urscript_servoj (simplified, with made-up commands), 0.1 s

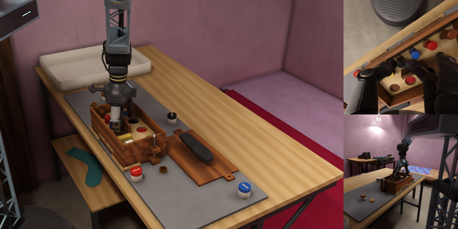R joints 14 72 36 126 76 -38 -170, 464 150 116, -5 -4 -100, -13 99 -3, 17, tips 0 -22 175, 30 98 175, 0 19 178, -30 95 176. Torso joints 790. Camera 889 -1025 891, -16 85 -51, 98 20 2
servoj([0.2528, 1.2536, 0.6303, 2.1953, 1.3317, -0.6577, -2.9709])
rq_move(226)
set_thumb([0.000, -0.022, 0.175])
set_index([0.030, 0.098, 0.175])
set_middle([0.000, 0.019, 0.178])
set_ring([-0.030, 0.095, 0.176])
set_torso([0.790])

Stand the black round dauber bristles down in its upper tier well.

rq_move(225)
set_index([0.030, 0.098, 0.176])
set_middle([0.000, 0.020, 0.177])
